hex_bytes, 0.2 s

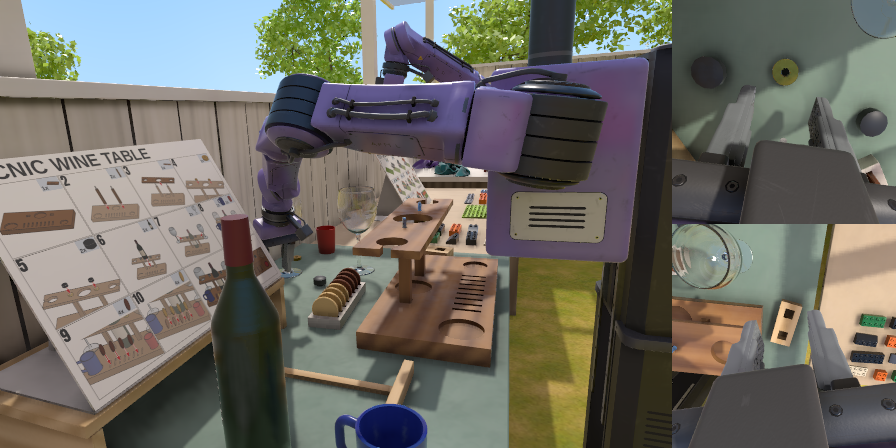R 130 26 1200, -21 98 2, 9 0 100, 40. L -155 325 951, -15 96 23, 82 -1 57, 48. Base. Camera 1153, -1 24 97, 100 5 0

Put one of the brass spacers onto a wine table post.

80080080080080080092B86B7FE93B8008008007CA800800800
